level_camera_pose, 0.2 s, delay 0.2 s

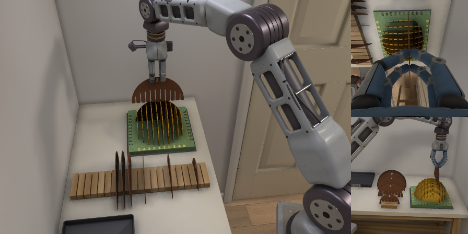R -62 633 979, -1 100 1, -13 -1 99, 0, tips 18 -6 146, 18 6 146, -18 6 146, -18 -7 146. Base. Camera 854, 0 64 77, 100 0 0
R484658495499600501487499599000t500500500i500500500m500500500r500500500 B500500500

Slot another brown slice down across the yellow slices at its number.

R484665495t500510495i500486493m500487494r500514493
